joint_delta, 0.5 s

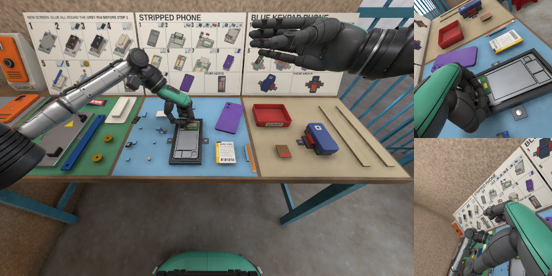R joints 32 44 1 132 -96 51 -97, 473 -98 1137, 0 100 -1, 100 0 -10, 96, tips 15 -12 123, 21 106 124, 4 106 125, -13 107 122, -28 104 102. L joints 80 33 -65 73 105 -83 -48, 543 86 850, -24 -1 -97, -5 100 0, 0, tips 17 -40 106, 19 -50 107, 6 -44 67, -10 -40 59, -21 -39 54. Torso joints 181. Base. Head 0 38. Camera 174 0 1220, 64 0 -77, 0 -100 0

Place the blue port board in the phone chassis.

R499500500500500500500500 L502502502501501498500500t501494497i501504498m500499497r499498498l500498498 B500500500
